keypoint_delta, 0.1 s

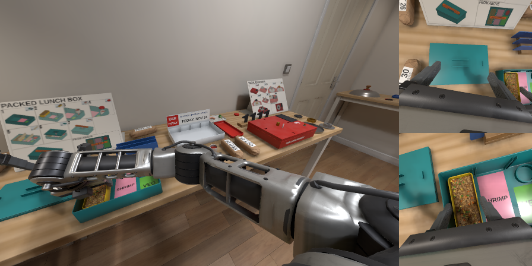R -348 382 303, -22 86 45, 90 0 43, 65. L -563 279 280, -12 84 53, 97 0 23, 110. Base. Camera 1289, 0 49 87, 100 0 0

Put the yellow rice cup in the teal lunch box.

R501491500493500497507500503 L500500500
